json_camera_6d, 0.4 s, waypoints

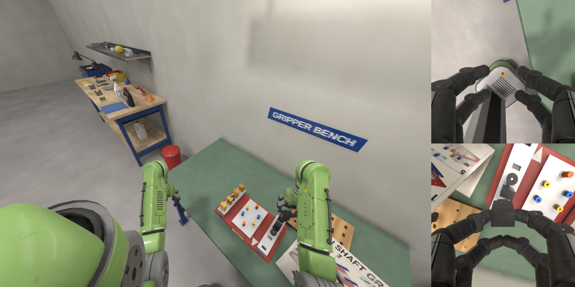R 315 289 627, 1 76 65, -94 -22 27, 23, tips 19 -19 145, 18 20 146, -18 5 141, -18 -5 141. L -233 301 721, 0 77 64, 90 -28 33, 33, tips 18 24 147, 18 -25 147, -18 -25 147, -18 25 146. Base. Camera 902, 0 -77 -64
{"right": {"position": [0.315, 0.289, 0.627], "rotation": [-0.348, 0.609, -0.713, -0.937, -0.219, 0.271], "gripper": 0.023, "thumb": [0.019, -0.019, 0.145], "index": [0.018, 0.020, 0.146], "middle": [-0.018, 0.005, 0.141], "ring": [-0.018, -0.005, 0.141]}, "left": {"position": [-0.233, 0.301, 0.721], "rotation": [-0.437, -0.575, 0.692, 0.900, -0.282, 0.333], "gripper": 0.033, "thumb": [0.018, 0.024, 0.147], "index": [0.018, -0.025, 0.147], "middle": [-0.018, -0.025, 0.147], "ring": [-0.018, 0.025, 0.146]}, "base": [0.000, 0.000, 0.000]}

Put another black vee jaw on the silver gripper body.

{"right": {"position": [0.248, 0.357, 0.594], "rotation": [-0.652, 0.486, -0.583, -0.758, -0.417, 0.500], "gripper": 0.008, "thumb": [0.019, 0.011, 0.131], "index": [0.018, -0.022, 0.122], "middle": [-0.018, -0.019, 0.126], "ring": [-0.018, 0.019, 0.126]}, "left": {"position": [-0.233, 0.301, 0.721], "rotation": [-0.437, -0.576, 0.691, 0.900, -0.282, 0.333], "gripper": 0.032, "thumb": [0.018, 0.025, 0.147], "index": [0.018, -0.025, 0.147], "middle": [-0.018, -0.024, 0.147], "ring": [-0.018, 0.025, 0.146]}, "base": [0.000, 0.000, 0.000]}
